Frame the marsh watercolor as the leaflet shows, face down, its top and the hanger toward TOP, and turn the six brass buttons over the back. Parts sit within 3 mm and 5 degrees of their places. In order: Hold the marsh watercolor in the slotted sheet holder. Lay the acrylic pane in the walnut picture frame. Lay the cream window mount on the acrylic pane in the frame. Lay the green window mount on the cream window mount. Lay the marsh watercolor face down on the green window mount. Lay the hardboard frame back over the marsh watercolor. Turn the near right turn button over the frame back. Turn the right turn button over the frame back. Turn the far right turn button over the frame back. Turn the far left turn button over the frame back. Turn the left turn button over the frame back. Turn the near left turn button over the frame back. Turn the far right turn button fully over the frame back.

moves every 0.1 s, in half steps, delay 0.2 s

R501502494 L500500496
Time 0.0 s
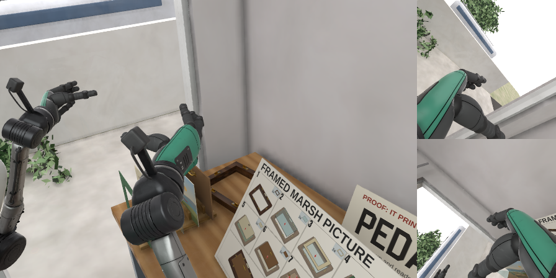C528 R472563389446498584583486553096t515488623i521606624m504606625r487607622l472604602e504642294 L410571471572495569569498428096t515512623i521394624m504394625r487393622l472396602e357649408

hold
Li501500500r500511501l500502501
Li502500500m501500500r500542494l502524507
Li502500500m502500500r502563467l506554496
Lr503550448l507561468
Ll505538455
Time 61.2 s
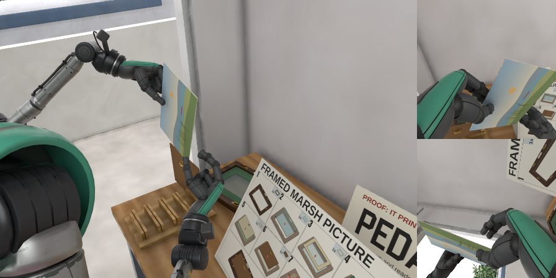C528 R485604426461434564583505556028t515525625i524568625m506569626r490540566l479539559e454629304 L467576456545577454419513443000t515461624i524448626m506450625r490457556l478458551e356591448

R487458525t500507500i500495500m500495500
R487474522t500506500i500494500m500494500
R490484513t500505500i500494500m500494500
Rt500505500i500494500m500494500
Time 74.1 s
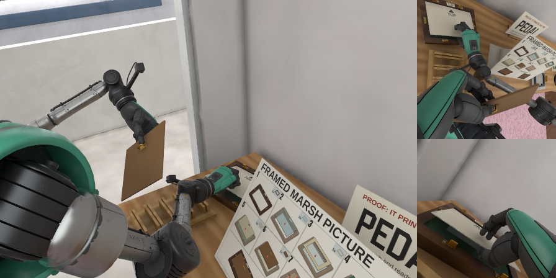C528 R505666481539581544557441557023t515528624i525567625m507566625r490541560l478541554e473618363 L451603450511526404435429473000t514462624i524450624m504447624r490457556l478458551e360595445

R476488481t500501500i500498500r500500502 L530464474455470512500
R479470481r500500502l500500502 L531464478455470515500
R481458484 L531464481455470518500
R488460489 L532466485456472519500e499510493
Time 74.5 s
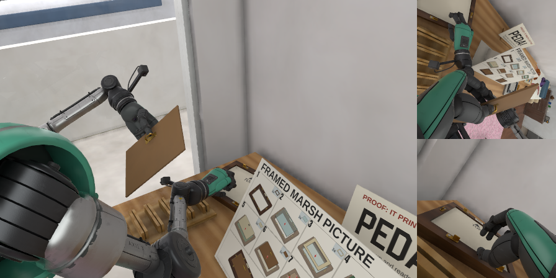C528 R501664477539581544557441557021t515529624i524565625m506564625r490541565l479539559e473620359 L459595444531498405444419484000t514462624i524450624m504447624r490457556l478458551e360600442

R492474494 L532466488456474522500
R496486498 L533464493457476524500
L532464494456478525500
L530466498458482525500
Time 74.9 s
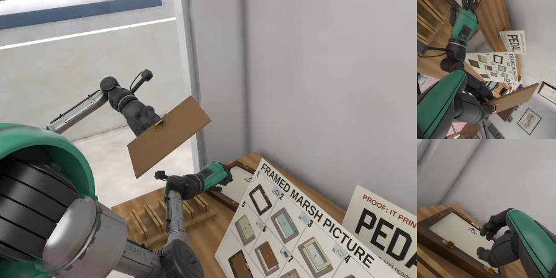C528 R499658475539581544557441557020t515529624i524564625m506564625r490541566l479539560e475621355 L465588442549478416456410498000t514462624i524450624m504447624r490457556l478458551e360603440

L527472501463486521500
L520480502473490515500
L511488501482494510500
L506492500491496505500
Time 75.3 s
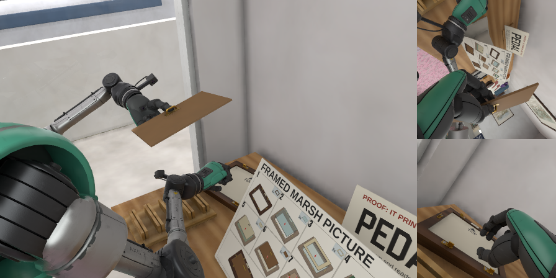C528 R499657475539581544557441557020t515529624i524564625m506564625r490541566l479539560e475621355 L472581442564465431471407520000t514462624i524450624m504447624r490457556l478458551e364602440

Lt509473488
hold
hold
R504486499503498500500t500496500i500504500m500504500
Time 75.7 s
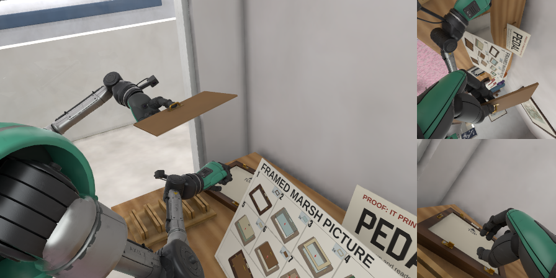C528 R499657475539581544557441557020t515529624i524564625m506564625r490541566l479539560e475621355 L474579443568463437474407527000t514462624i524450624m504447624r490457556l478458551e365602440

R509470498509494498500
R520442493517486496500
R528416489523480493500
R534394481529474491500e563478441
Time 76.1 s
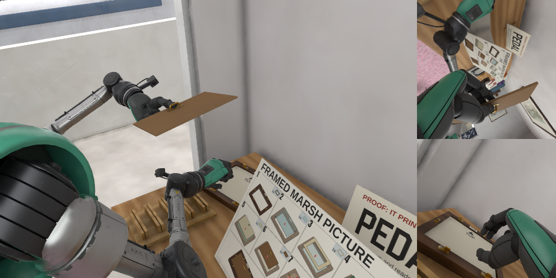C528 R499654475539580547556440557026t515526624i524567625m506567625r490541566l479539560e476621354 L474579443568463436474407527000t514462624i524450624m504448624r490457556l478458551e364602440

R536382474532470491500e569468433
R540378466529466491500
R539378459528462492500
R542382454525460495500
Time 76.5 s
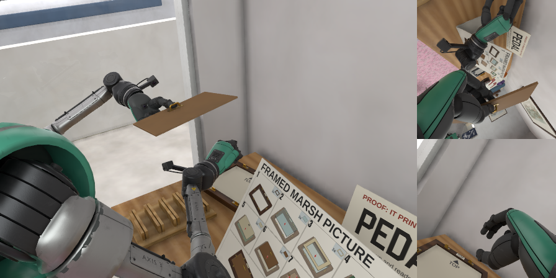C528 R506631472532565569541425552028t515525624i524568625m506568625r490541566l479539560e488617343 L474579443568463436474407526000t514462624i524450624m504448624r490457556l478458551e364602440

R545386448521458497500
R551390443520456502500
R556394436517456504500
R561398432518458508500
